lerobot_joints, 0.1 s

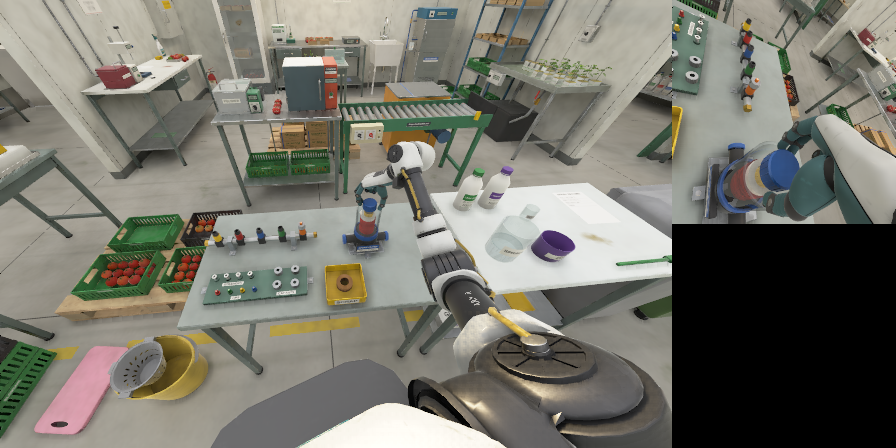R joints 38 30 83 54 -93 -38, 558 -359 182, 0 1 -100, 75 67 0, 53, tips 15 13 125, 23 80 125, 6 80 126, -10 40 66, -21 40 59. Torso joints 462. Base. Head -22 46. Camera 66 -35 685, 64 -26 -72, -38 -93 0
{"j1.pos": 37.6, "j2.pos": 30.1, "j3.pos": 83.2, "j4.pos": 53.5, "j5.pos": -93.4, "j6.pos": -37.7, "grip.pos": 55, "thumb_x.pos": 14.9, "thumb_y.pos": 12.7, "thumb_z.pos": 124.6, "index_x.pos": 23.4, "index_y.pos": 80.3, "index_z.pos": 125.3, "middle_x.pos": 6.1, "middle_y.pos": 80.4, "middle_z.pos": 125.5, "ring_x.pos": -10.1, "ring_y.pos": 40.1, "ring_z.pos": 65.9, "little_x.pos": -21.3, "little_y.pos": 39.6, "little_z.pos": 59.3, "t1.pos": 462.2, "forward.pos": 0.0, "left.pos": 0.0, "turn_left.pos": 0.0, "pan.pos": -22.1, "tilt.pos": 46.0}

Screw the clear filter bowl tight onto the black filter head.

{"j1.pos": 37.5, "j2.pos": 30.1, "j3.pos": 83.3, "j4.pos": 53.2, "j5.pos": -93.2, "j6.pos": -37.0, "grip.pos": 45, "thumb_x.pos": 14.9, "thumb_y.pos": 17.7, "thumb_z.pos": 124.6, "index_x.pos": 23.4, "index_y.pos": 75.3, "index_z.pos": 125.3, "middle_x.pos": 6.1, "middle_y.pos": 75.4, "middle_z.pos": 125.5, "ring_x.pos": -10.1, "ring_y.pos": 40.1, "ring_z.pos": 65.6, "little_x.pos": -20.9, "little_y.pos": 39.6, "little_z.pos": 59.3, "t1.pos": 462.2, "forward.pos": 0.0, "left.pos": 0.2, "turn_left.pos": 0.0, "pan.pos": -22.0, "tilt.pos": 46.0}
